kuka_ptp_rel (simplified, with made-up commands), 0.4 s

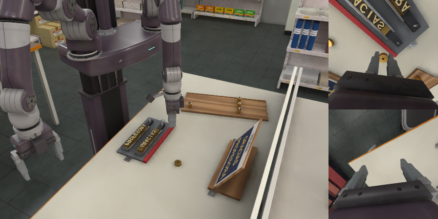R joints 55 51 -3 108 0 24 -55, 294 -521 173, -1 1 -100, 0 100 1, 94. L joints -36 43 42 87 0 9 83, 337 -10 64, -1 1 -100, -74 68 1, 25. Torso joints 882. Base. Camera 945 -686 751, -57 59 -57, 73 69 -2

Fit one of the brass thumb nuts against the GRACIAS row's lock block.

L: PTP_REL {A1 -2.79, A2 -0.86, A3 0.13, A4 4.53, A5 4.46, A6 -3.89, A7 35.08}
L: GRIP(0.0)
